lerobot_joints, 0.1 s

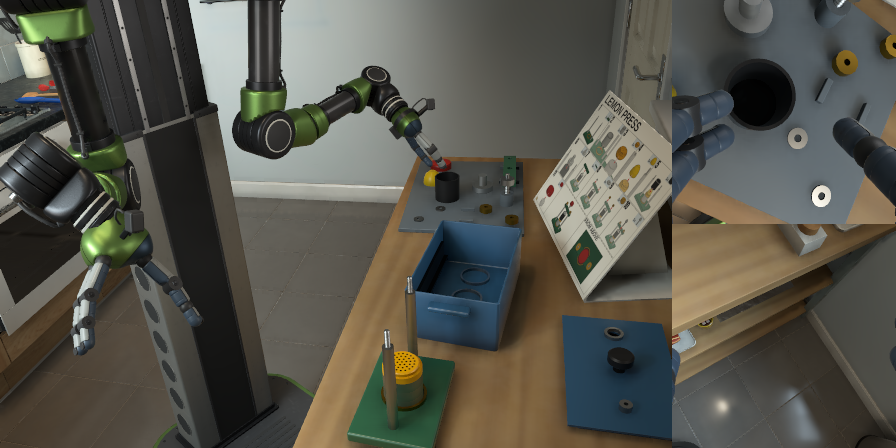R joints 33 -11 135 41 -105 53, 455 -356 253, 67 -24 -71, 1 -95 32, 126, tips 0 -75 146, 12 74 147, -12 74 147. L joints 92 -19 116 62 -101 56, 233 513 118, 46 33 -82, 80 -55 22, 60, tips 0 39 145, 12 -38 146, -12 -38 146. Torso joints 747. Base. Camera 1102 -579 707, -67 58 -47, 69 72 -9
{"right_j1.pos": 33.4, "right_j2.pos": -11.0, "right_j3.pos": 135.1, "right_j4.pos": 41.2, "right_j5.pos": -105.3, "right_j6.pos": 52.8, "right_grip.pos": 100, "right_thumb_x.pos": 0.0, "right_thumb_y.pos": -74.9, "right_thumb_z.pos": 145.6, "right_index_x.pos": 11.5, "right_index_y.pos": 73.7, "right_index_z.pos": 146.7, "right_middle_x.pos": -11.5, "right_middle_y.pos": 73.7, "right_middle_z.pos": 146.7, "left_j1.pos": 91.6, "left_j2.pos": -19.1, "left_j3.pos": 116.1, "left_j4.pos": 61.6, "left_j5.pos": -100.7, "left_j6.pos": 55.7, "left_grip.pos": 48, "left_thumb_x.pos": 0.0, "left_thumb_y.pos": 39.2, "left_thumb_z.pos": 145.4, "left_index_x.pos": 11.5, "left_index_y.pos": -38.5, "left_index_z.pos": 146.5, "left_middle_x.pos": -11.5, "left_middle_y.pos": -38.2, "left_middle_z.pos": 146.5, "t1.pos": 747.0, "forward.pos": 0.0, "left.pos": 0.0, "turn_left.pos": 0.0}

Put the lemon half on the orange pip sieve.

{"right_j1.pos": 33.4, "right_j2.pos": -11.0, "right_j3.pos": 135.1, "right_j4.pos": 41.2, "right_j5.pos": -105.3, "right_j6.pos": 52.8, "right_grip.pos": 100, "right_thumb_x.pos": 0.0, "right_thumb_y.pos": -74.8, "right_thumb_z.pos": 145.6, "right_index_x.pos": 11.5, "right_index_y.pos": 73.6, "right_index_z.pos": 146.8, "right_middle_x.pos": -11.5, "right_middle_y.pos": 73.6, "right_middle_z.pos": 146.8, "left_j1.pos": 94.9, "left_j2.pos": -18.0, "left_j3.pos": 114.2, "left_j4.pos": 57.9, "left_j5.pos": -93.8, "left_j6.pos": 59.3, "left_grip.pos": 48, "left_thumb_x.pos": 0.0, "left_thumb_y.pos": 39.0, "left_thumb_z.pos": 145.3, "left_index_x.pos": 11.5, "left_index_y.pos": -38.8, "left_index_z.pos": 146.5, "left_middle_x.pos": -11.5, "left_middle_y.pos": -38.6, "left_middle_z.pos": 146.5, "t1.pos": 747.0, "forward.pos": -0.1, "left.pos": 0.0, "turn_left.pos": 0.0}
